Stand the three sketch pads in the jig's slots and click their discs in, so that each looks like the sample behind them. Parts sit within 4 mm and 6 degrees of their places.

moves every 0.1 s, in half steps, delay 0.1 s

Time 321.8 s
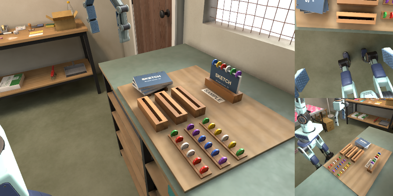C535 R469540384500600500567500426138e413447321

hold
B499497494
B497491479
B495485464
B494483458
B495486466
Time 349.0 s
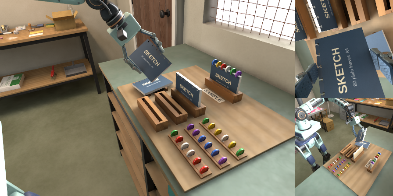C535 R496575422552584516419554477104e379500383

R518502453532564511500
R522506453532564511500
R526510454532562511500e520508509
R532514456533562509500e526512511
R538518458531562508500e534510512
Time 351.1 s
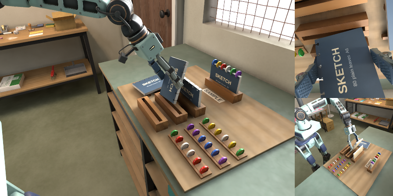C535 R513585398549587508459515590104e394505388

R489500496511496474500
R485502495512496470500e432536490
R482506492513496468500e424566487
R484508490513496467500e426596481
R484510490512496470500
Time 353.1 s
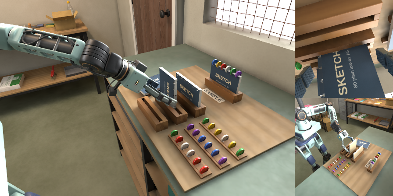C535 R507596393567568531459499591122e376530385

R500500500500498500500
R503500499497484501500
R505500497495470503500
R511500493495456503500e567546514
R515498488494446504500e597548518
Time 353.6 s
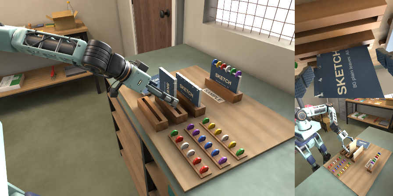C535 R508596393562569537449501586122e380533386

R519496481492442504500e621532518
R520496479492440504488e638496515
R517496476494440504500e647464508
R515492474494440504470e647446497
R513492468494442504500e638432486
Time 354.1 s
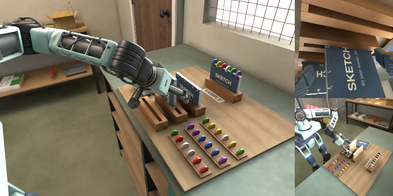C535 R512595388534573558412503547112e412536390

R511492468492442504471e629430474
R510490470492442504500
R514488471492442504465
R517488476492444504500e594422452
R517486480492446504470e586394447
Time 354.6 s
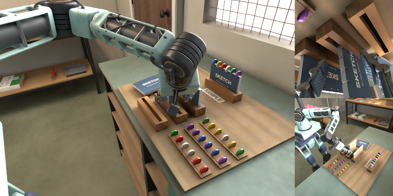C535 R516592380498578563400502494060e444525383

R515484486494456500500e560430455
R510494489494472500500e536468470
R506494496497484501500e519476481
hold
R500500500498498499500e501492498
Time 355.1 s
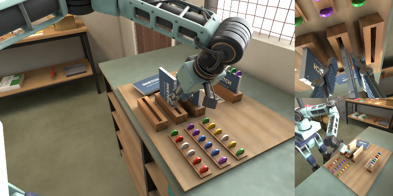C535 R519589376476580554408499460030e460508372

Re498492499
hold
hold
R496510513e496490501
R488520528503502499500e491482501
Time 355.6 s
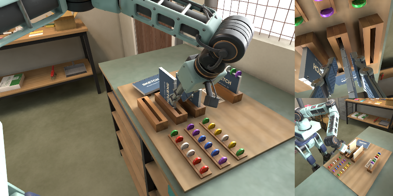C535 R519589376475581553409499459030e460507372

R487522533
R488520530
R491514520
R496508511500500500478
hold
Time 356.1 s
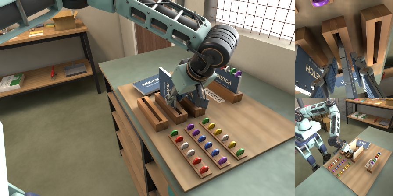C535 R516594383476581554408500460030e457505373

hold
hold
hold
R500500500500500500497
R500496500498500499497
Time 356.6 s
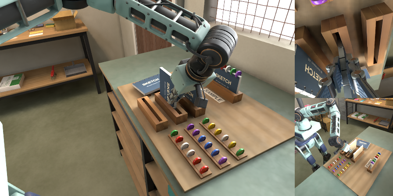C535 R516594384476580554408500460010e457505374

R499478502487500494497
R499456502475500487497
R499448502463500483500e427480534
R499454502458500481497e422494537
R499462504458500481500e425504534
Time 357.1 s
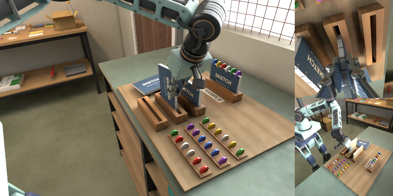C535 R516587384483590540408500460010e446501378

R499466502458500481500e431512529
R499474502458500481497e438528528
R499480504458500481497
R498484506458500481497
R498488506456500481497
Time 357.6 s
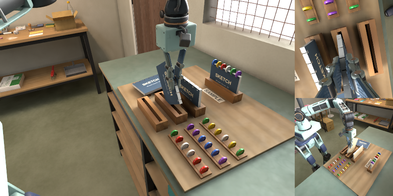C535 R516579385500600500408500460010e428506387

R498496506456500481500e463558515
R497500508458500481500
R496504505458500481500
R496508505458500481500
R498510506467500487500e494560500
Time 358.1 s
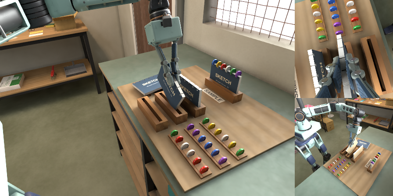C535 R515578386518590460408500460010e418521390

R499508504476500490500
R500504500485500495500
R500502500492500497500
hold
hold
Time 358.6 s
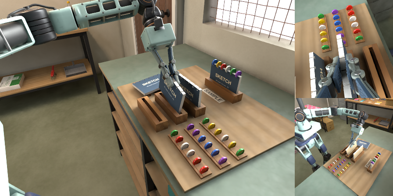C535 R515580387525577442408500460010e418531390

R500498500500500500497
R500500500500500500497
R500500500500500500497
R500500500500500500497
R500498500500500500497
R500498500500500500497
R500500500500500500497
R500500500500500500497
R498502499493500496500
R496506501484500492497
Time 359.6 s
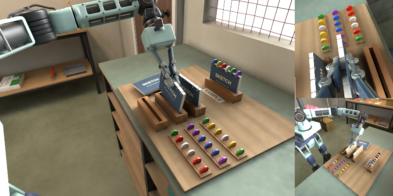C535 R515580387525577441408500460010e418532390

R494510506480500491500
R495510509480500491500
R496514511481500494500
R496520511485500495500
R497526508491500495500
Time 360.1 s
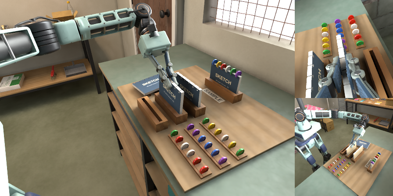C535 R513583389531562428408500460010e419539389

R496528505
R499522504498500499500e505500497
R499518504500500500497e506494500
R499508502502500501497
hold
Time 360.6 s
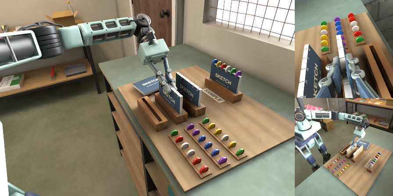C535 R513588390532559426408501460010e421542388

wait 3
R500500500500500500500
R500500500500500500497
hold
hold
R500500500500500500520
hold
hold
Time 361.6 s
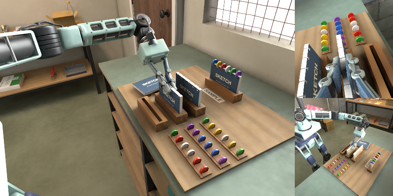C535 R513588390532559426408501460012e421542388

hold
hold
hold
R500492500
R500468500
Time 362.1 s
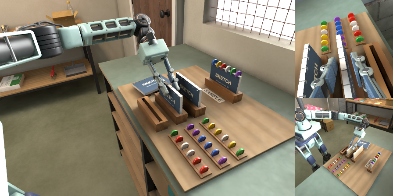C535 R513588390532559426408501460030e421542388

R497450503501496503505
R491450514503484505500
R485462525503468510517
R480476535504454514500e411484506
R478486541503448516519
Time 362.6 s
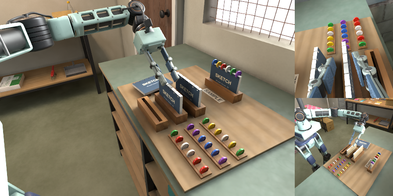C535 R511578393539562432414498449041e412535390

R477490543503444516500
R474494544505442516519
R474496544505444516500e424460489
R474502544505444516517e433460486
R474510544504444518500
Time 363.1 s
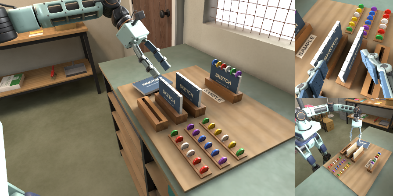C535 R504576405557572461453490412072e388527389

R474514544504442518516
R474518544505444516500
R473524544505442516515e486430487
R473530544504442518500
R473534544504444518515
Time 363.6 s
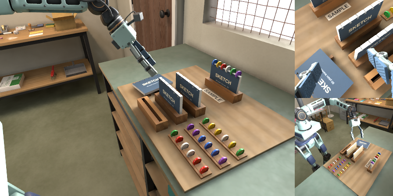C535 R497580417556583497506492401099e378510385

R473534542504444518500
R475530538503448516516e549434491
R482522528502462511500e540462495
R487514519502476507500
R494506511501486504500
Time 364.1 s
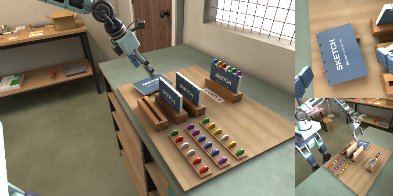C535 R491588427540589522550499413124e388492382

hold
R500502500
hold
hold
R511518506506502494500
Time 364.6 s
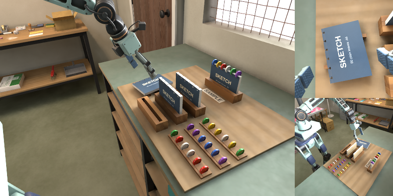C535 R490589429536590526557501418125e390490382

R521536513511502487500
R526546515512504483500e497536514
R526546515513506481500
R520540511509504486500
R516532508505502491500
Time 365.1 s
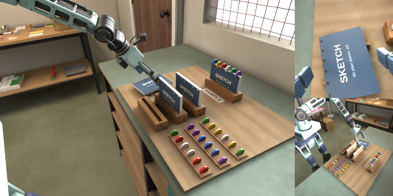C535 R495600432548582532554501416124e391497385

R512526508
R510524508501500498476
R507514504
hold
hold
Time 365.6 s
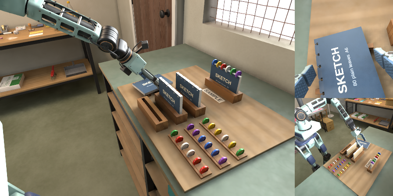C535 R498605434550580533554501416110e392504387

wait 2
R498496499500500500494
R498476499502504501500
R499454497505508504500
R494446494511524510500e497450484
R488450492520540515500
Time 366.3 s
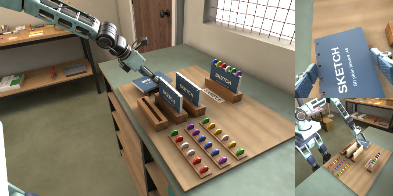C535 R498602434550580533552502415104e392499386

R482452490528552518500
R480452485531560521500
R473454480533562522500e462480483
R468458476533564522500e449492483
R462462475533564520500
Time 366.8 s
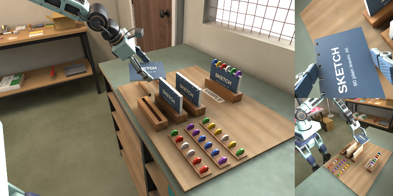C535 R493587430550582529503532405104e386488381

R460464469533566520500
R459468465532566519500
R460472463532566517500e442508478
R467476461532564517500e448512480
R474480459534566518500
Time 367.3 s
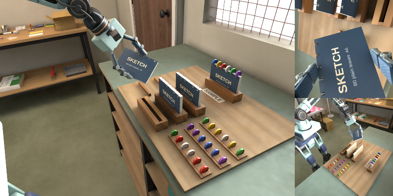C535 R482578421551583523444552436104e371487374

R487486458533566515500
R496492456533566515500
R505498455533566515500
R514500452533566513500e498516506
R522506453532566513500
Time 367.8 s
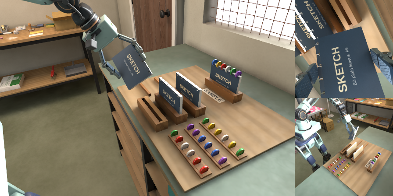C535 R478575409550585517414551499104e364489371

R528510455530566512500
R536514457530568510500
R541520459531566508500
R546524463531564508500e541520529
R548524465529560508500e545520528
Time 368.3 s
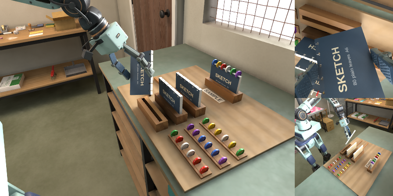C535 R486577398550586512427534558104e370493376

R538520475523546506500e537514521
R525512483516530503500
R511506491508516501500
R504502495502508501500
R501500498
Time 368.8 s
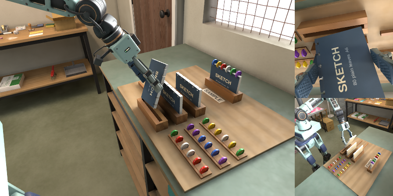C535 R496583391549587509458515589104e378496381

R500498500500500500500
hold
hold
R499504502501500498500
R499508502501500496500
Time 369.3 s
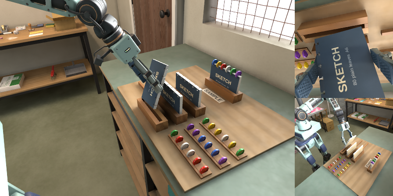C535 R496583391549587508460514590104e378496381

R499508502501500496500
R500508500
R500506500501500496500
R498504499505498491500
R492502497508496482500
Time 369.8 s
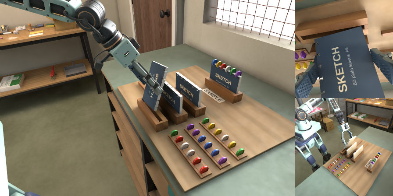C535 R496585391552585509460514590104e377497381

R489502496511496474500e439538486
R485502495512498470500e424568483
R484504492513496468500
R482508490513496468500
R484510490512496470500
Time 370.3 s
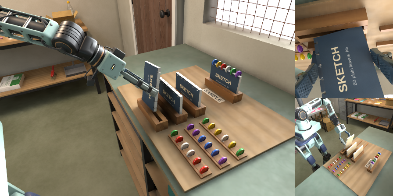C535 R492586389571568521460514591105e361512377

R491506497508496482500
hold
hold
hold
R497510497499502504500
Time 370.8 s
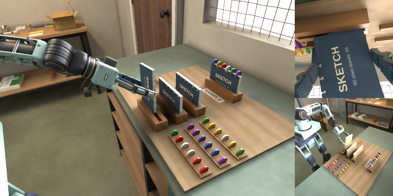C535 R491587389577558525460514590105e351530370

R494520494499502510500
R496530488506502521500
R499534483513502530500
R503526486509502529500
R503514491502500524517e552460533
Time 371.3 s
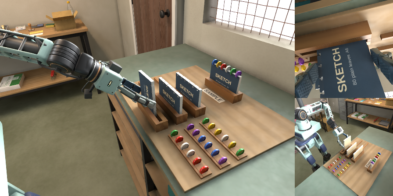C535 R490593386569567527460505591105e357525375

R501506496499500515500e536472519
R500502500500500506500
hold
R500500500500498500500
R503502499497486501500
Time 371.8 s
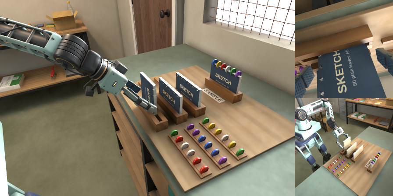C535 R490595385560575528460499591122e365519380

R505500497495470503500
R509496492493454502500e561544527
R515494488490446503500e590544535
R518492483490442505500e616536537
R520490479492442506488e628522533
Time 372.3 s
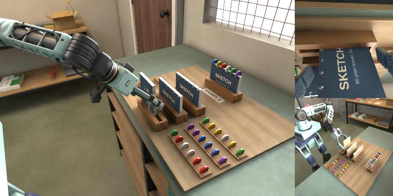C535 R492594384548577541433503574122e377527386

R518488477492440504500e631518523
R516488472490440505469e633498513
R510488470490442505500e630452504
R508486469492442506471
R510482470490442505500e610416482
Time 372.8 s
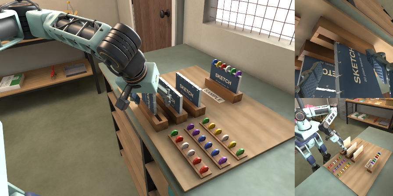C535 R497590376516583553403504522088e412527391

R515482474490442503466e598392474
R518480479490442503500e583406467
R517482480490444503471e568428466
R515486486491458501500e548444470
R510490491494472500500e529456476
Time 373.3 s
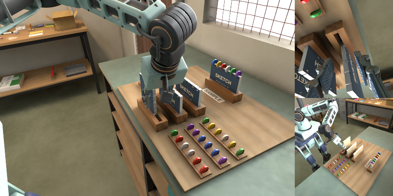C535 R501585370486588546405501469039e437505384

R506494496496484499500e513476487
R503496499498492499500
R500500500
hold
hold
R493510515
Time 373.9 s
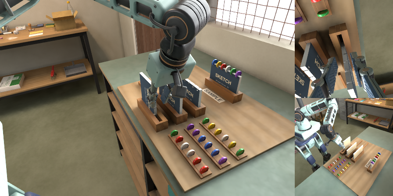C535 R502584369481589542409500459030e441499380

R487520527500502500500
R484524535
R485522533e477514513
R490516522
R496508511501500498478
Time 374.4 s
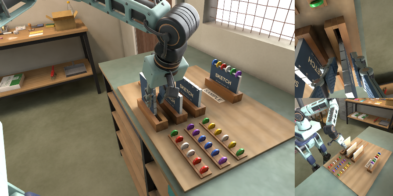C535 R499589376482589542408500460030e437501383

hold
hold
hold
hold
R500498500500500500497
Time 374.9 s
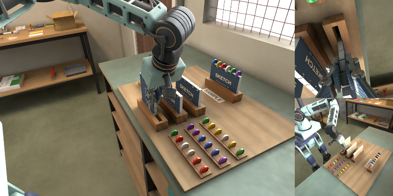C535 R498590377482589542408501460010e435501383

R500496500498500499497
R499478502487500496497
R496458505474500489497
R495450509465500484497e415500520
R495456509460502482500e415518520
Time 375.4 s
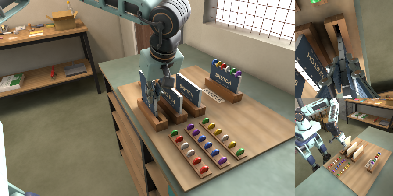C535 R498586377486593533408501460010e429500385

R497464509457500483500e420528517
R497470509456500481500e427542515
R497478508456500481500
R497484509458500481500
R497490509458500481500
